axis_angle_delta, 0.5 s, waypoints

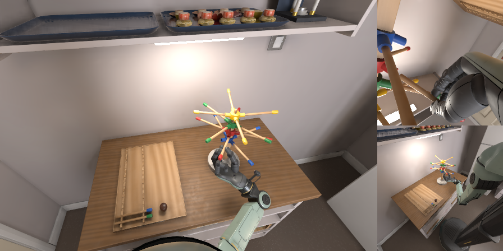R 505 -240 278, 36 16 92, 49 81 -34, 5, tips 19 42 149, 30 66 150, 8 66 150, -14 51 67. Base. Head -11 43. Camera 111 -16 821, 72 -14 -68, -19 -98 0

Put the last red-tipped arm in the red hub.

position: 0.8 -0.1 0.0; rotation: -0.67 -0.44 -0.59 0.9; gripper: 0.0; thumb: 0.1 1.3 -0.4; index: -0.1 -0.5 -0.2; middle: 0.0 -0.5 -0.2; ring: 0.0 0.0 0.0
base: 0.0 0.0 0.0
